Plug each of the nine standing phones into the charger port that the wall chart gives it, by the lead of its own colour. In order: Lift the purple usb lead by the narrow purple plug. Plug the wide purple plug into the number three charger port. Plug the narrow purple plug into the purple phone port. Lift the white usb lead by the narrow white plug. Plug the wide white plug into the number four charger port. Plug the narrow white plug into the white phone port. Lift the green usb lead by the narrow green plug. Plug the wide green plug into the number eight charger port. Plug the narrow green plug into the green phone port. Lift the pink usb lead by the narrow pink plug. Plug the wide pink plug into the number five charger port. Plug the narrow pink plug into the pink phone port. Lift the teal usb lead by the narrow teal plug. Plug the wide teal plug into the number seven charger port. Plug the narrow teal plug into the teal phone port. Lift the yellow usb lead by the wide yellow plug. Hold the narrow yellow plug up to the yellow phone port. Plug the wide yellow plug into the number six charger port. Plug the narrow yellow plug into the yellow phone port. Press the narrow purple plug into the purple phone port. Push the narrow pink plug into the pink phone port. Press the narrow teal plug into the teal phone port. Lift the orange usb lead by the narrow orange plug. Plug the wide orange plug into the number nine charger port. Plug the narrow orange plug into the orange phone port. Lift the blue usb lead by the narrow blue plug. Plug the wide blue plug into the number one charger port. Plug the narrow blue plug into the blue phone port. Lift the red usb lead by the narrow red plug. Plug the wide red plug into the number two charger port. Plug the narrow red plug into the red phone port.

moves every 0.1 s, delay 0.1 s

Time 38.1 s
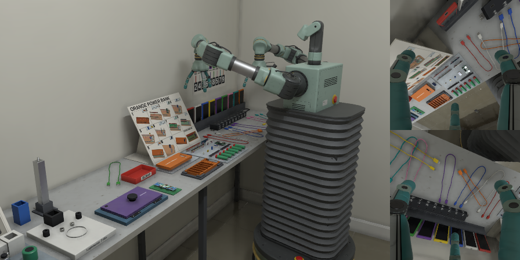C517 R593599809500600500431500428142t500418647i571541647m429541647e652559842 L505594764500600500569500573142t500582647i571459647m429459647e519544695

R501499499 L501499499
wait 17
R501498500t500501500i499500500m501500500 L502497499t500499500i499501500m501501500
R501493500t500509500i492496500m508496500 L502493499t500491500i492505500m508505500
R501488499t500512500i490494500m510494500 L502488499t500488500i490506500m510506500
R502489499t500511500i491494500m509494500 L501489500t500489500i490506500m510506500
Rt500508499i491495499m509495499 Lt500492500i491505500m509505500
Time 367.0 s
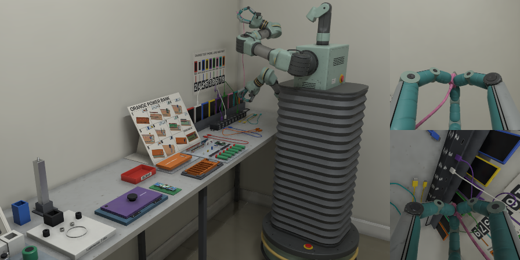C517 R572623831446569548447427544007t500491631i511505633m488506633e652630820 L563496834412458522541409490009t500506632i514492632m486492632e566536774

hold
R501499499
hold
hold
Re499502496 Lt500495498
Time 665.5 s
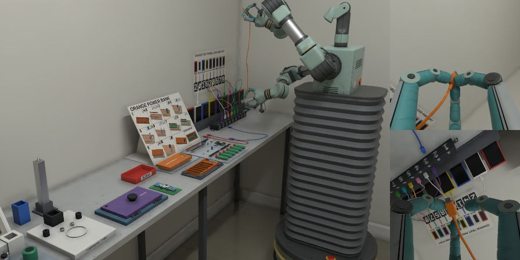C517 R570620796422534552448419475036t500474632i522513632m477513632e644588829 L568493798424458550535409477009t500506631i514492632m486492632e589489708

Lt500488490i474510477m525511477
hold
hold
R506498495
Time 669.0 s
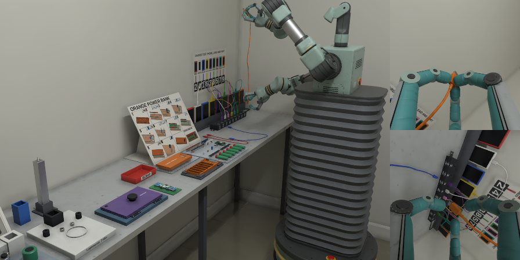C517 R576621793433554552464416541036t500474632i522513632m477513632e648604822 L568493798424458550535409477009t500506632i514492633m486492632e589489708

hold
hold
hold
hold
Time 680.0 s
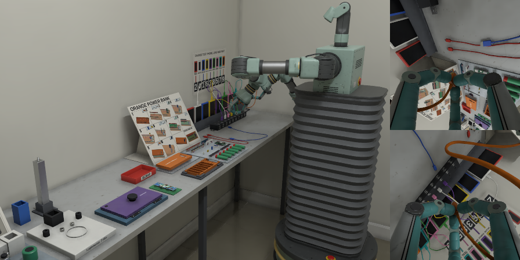C517 R581614812423561519440421515007t500491632i512506633m489505633e674628813 L548628763439579509578561488009t500506632i514493633m486492633e552558700

R501499500 B510498465
B514497453
B518496443
B520495434
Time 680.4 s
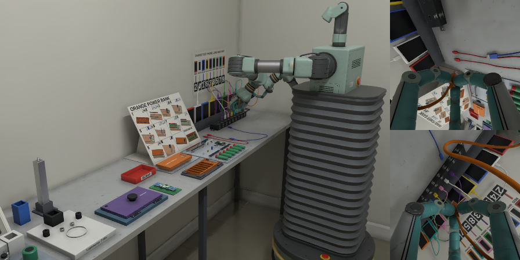C517 R589614825426562528442421522007t500491632i512506633m489505633e683628817 L551628780441579516576561479009t500506632i514493633m486492633e548558721

B522494428
B523494424
B523494422
B523494422
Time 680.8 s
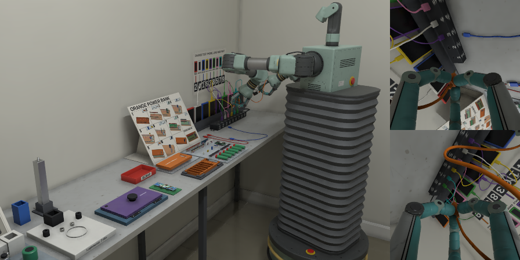C517 R609615850434562543448421534007t500491632i512506633m489505633e699628822 L562628814446579528570561463009t500506632i514493633m486492633e546558757

B522494425
B521495431
L501498498501500500500 B518495439
B515496449
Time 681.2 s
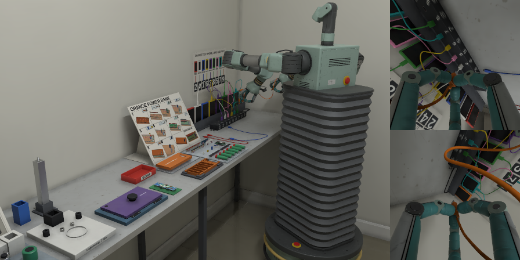C517 R633615869444562556457421544007t500491632i512506633m489505633e715628822 L580628844453579539561561449009t500506632i514493633m486492633e552558791

B512497460
B509498472
B504499485
hold
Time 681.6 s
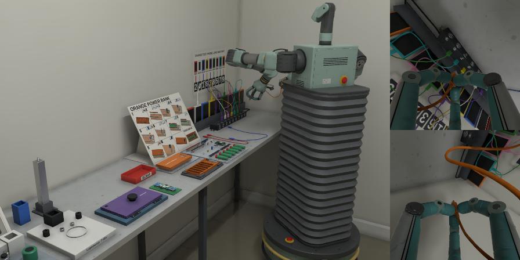C517 R648615877450561561462421548007t500491632i512506633m489505633e722628822 L592628857457579544555562443009t500506632i514493633m486492633e557558804

hold
hold
hold
hold
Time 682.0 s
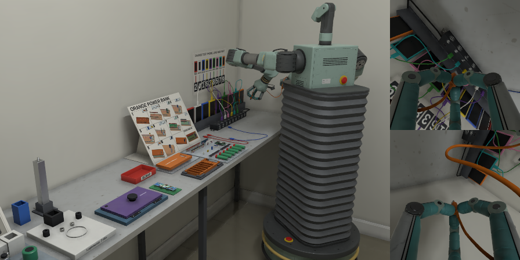C517 R648614876451561562462421548007t500491632i512506633m489505633e722628822 L592628857458579545555562443009t500506632i514493633m486492633e557558804

hold
hold
hold
hold
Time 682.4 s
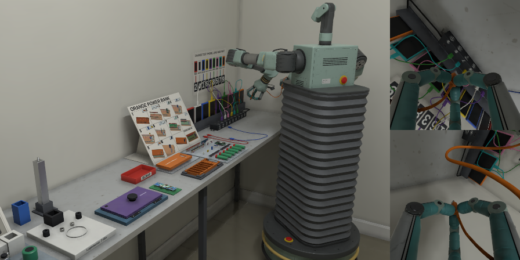C517 R648615877451562562462421548007t500491632i512506633m489505633e722628822 L592628857458579545555561443009t500506632i514493633m486492633e557558804

hold
hold
L502504510497496497500
L504509522495492494500
L505518536491488491500
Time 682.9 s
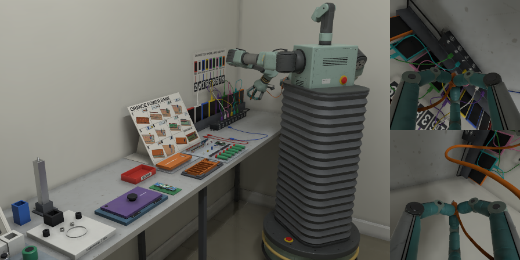C517 R648614876451561562462421548007t500491632i512506633m489505633e722628822 L592629859458580542557560444009t500506632i514493633m486492633e558559805

L504523545490485489500
L497528546490486490500
L489531541493489492500
L481530531496494495500
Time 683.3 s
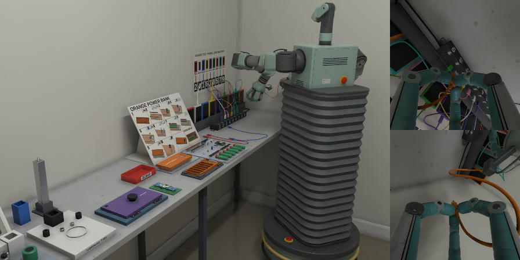C517 R648615877451562562462421548007t500491632i512506633m489505633e722628822 L593638874462589525572545448009t500506632i514493633m486492633e569567811

L476526523
L474521517
L474519516
L476516513
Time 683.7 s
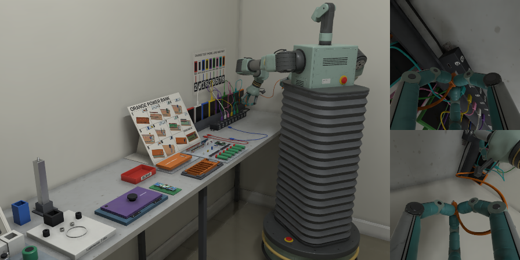C517 R648615877451562562462421548007t500491632i512506633m489505633e722628822 L585648883464591521576541450009t500506632i514493633m486492633e572574812

L481513511
L487507507
hold
hold
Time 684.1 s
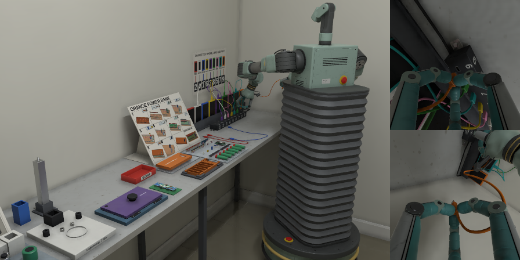C517 R648615877451562561462421548007t500491632i512506633m489505633e722628822 L579652887464591521576542450009t500506632i514493633m486492633e574577812

hold
hold
hold
hold
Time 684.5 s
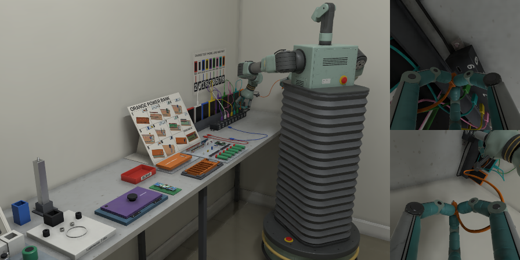C517 R648615877451562562462421548007t500491632i512506633m489505633e722628822 L578653887464591522576542450009t500506632i514493633m486492633e574577812

hold
L501501498
L501503497
L501504497
L501504497
L501504498
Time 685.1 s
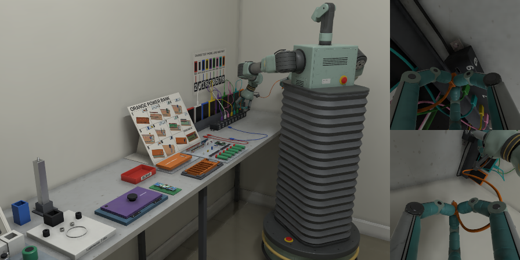C517 R648615877451562562462421548007t500491632i512506633m489505633e722628822 L579654887464591522576542450009t500506632i514493633m486492633e574578812

L501503498
L500502498
L500500498
hold
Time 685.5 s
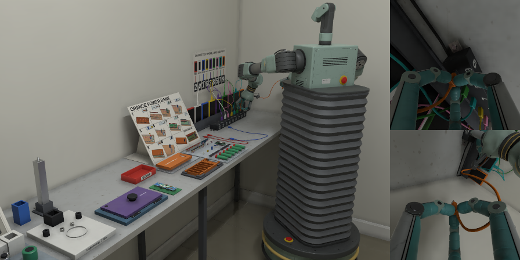C517 R648615877451562562462421548007t500491632i512506633m489505633e722628822 L579655887464591522576542450009t500506632i514492633m486492633e575579812

hold
L500501498
L500503498
L501505498
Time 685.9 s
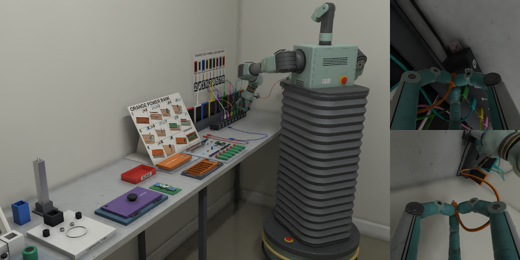C517 R648615877451561562462421548007t500491632i512506633m489505633e722628822 L579655887464591522575542450009t500506632i514492633m486492633e575579812

L501506498
hold
hold
hold
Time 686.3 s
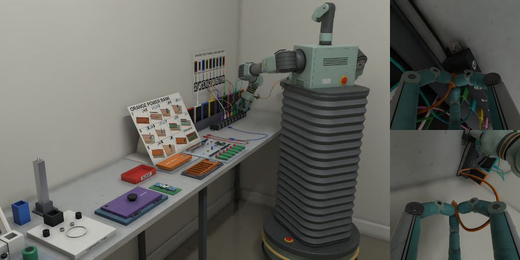C517 R648614876451561562462421548007t500491632i512506633m489505633e722628822 L579656887463590522575543450009t500506632i514492633m486492633e575580812

L501506497
L502509497
L502512496
L502513496
L502513496499500498500
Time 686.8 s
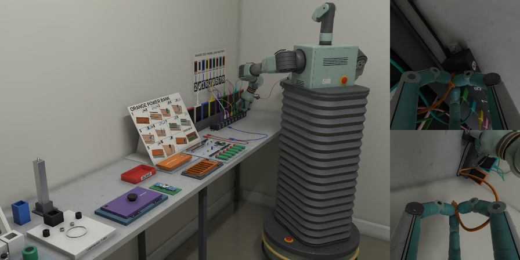C517 R648614876451561562462421548007t500491632i512506633m489505633e722628822 L579657887463590522575543450009t500505632i514492633m486492633e576581812

hold
hold
hold
hold
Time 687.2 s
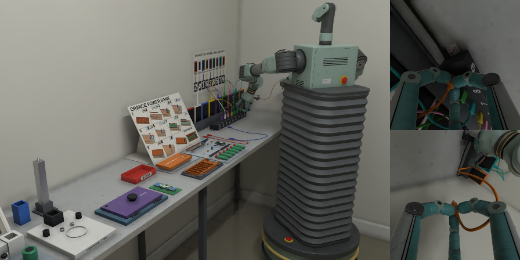C517 R648614876451561562462421548007t500491632i512506633m489505633e722628822 L579658887463590522575543450008t500504630i514492634m486491634e576581812

hold
L501502497
L500497498
L500496498
hold
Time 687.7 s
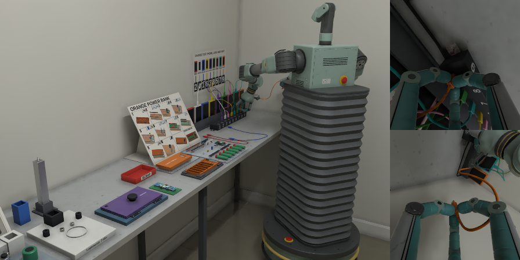C517 R648615877451562561462421548007t500491632i512506633m489505633e722628822 L579658887464591521575542449008t500504631i514492634m486492634e576581812

Lt500485487i474515475m525515475
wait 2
Lt500487489i476514478m524514478
Lt500497495i485509487m515509487
Lt500509501i496502496m503502496
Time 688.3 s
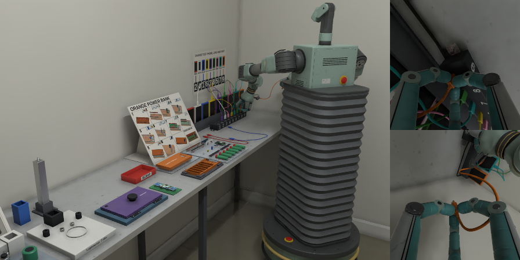C517 R648615877451562562462421548007t500491632i512506633m489505633e722628822 L579658887464591521576541449008t500504631i514492634m486492634e575581811

Lt500513502i501499498m499499498
Lt500514502m498498499
Lt500508501i501498499
Lt500502500i500498499
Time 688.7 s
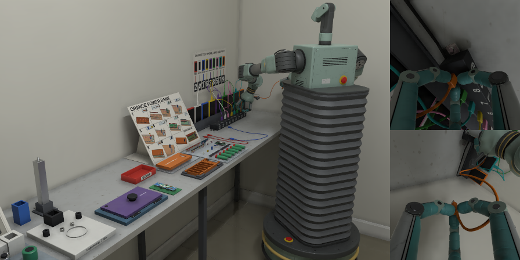C517 R648615877451562562462421548007t500491632i512506633m489505633e722628822 L579658886465591521576541449019t500517633i516492633m485492633e575581811

Li500499499
L500496498t500504500i504497499m495496499
L501492498t500504500i505497500m494496500
L505486495m493496500
